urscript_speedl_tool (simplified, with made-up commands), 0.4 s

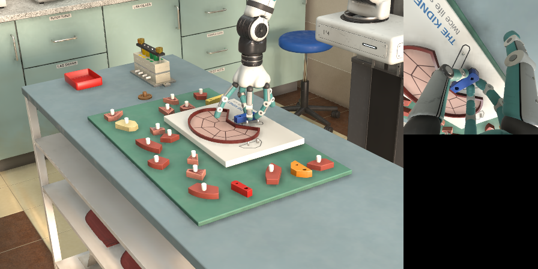R 113 693 1637, -3 100 -2, 45 0 -89, 22, tips 0 -20 146, 93 -31 143, 11 15 146, -11 15 146, -93 -30 143. Base. Camera 1586, -2 42 91, 100 4 0

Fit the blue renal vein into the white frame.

speedl(in_tool([0.000, -0.001, 0.007, 0.00, 0.00, 0.00]), a=5)
rq_move(225)
set_thumb([0.000, -0.010, 0.006])
set_index([0.000, 0.000, 0.000])
set_middle([0.001, 0.007, 0.003])
set_ring([-0.001, 0.007, 0.003])
set_little([0.000, 0.000, 0.000])
set_base([0.000, 0.000, 0.000])
